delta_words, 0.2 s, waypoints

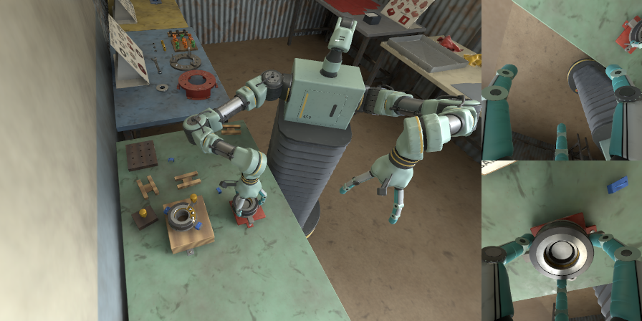R 84 863 539, 0 100 0, 46 0 89, 93, tips 0 -56 147, 48 28 147, -46 27 147. L 420 597 414, 0 100 0, -99 0 15, 142, tips 0 82 147, 71 -41 147, -71 -41 147. Base. Camera 928, 6 75 65, 100 -7 0

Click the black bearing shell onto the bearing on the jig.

R right 0 close 15t500530495i459479488m540479487 L right 0 tipaway 0 B500500500
